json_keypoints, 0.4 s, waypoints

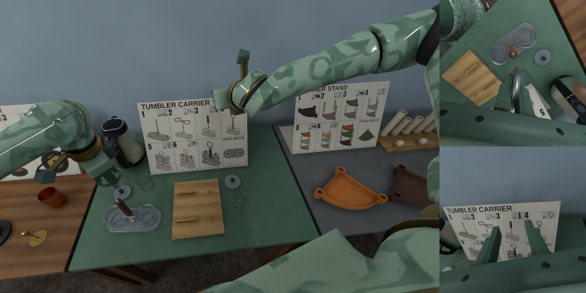R 548 -225 1142, 83 -4 -55, -5 -100 0, 40. L 470 138 1027, 3 0 -100, 92 39 2, 8. Base. Camera 111 -30 1464, 61 -25 -75, -38 -92 0
{"right": {"points": [448.5, -219.9, 1208.9, 549.8, -195.2, 1142.3, 546.7, -255.3, 1142.4]}, "left": {"points": [466.3, 138.4, 1147.1, 482.2, 143.4, 1027.5, 456.9, 132.6, 1026.8]}, "base": [0.0, 0.0, 0.000]}

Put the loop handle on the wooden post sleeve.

{"right": {"points": [448.4, -219.9, 1208.9, 549.6, -195.2, 1142.3, 546.6, -255.2, 1142.4]}, "left": {"points": [458.3, 154.4, 1125.0, 468.7, 158.5, 1005.0, 449.7, 151.2, 1004.9]}, "base": [0.1, -0.2, 0.000]}
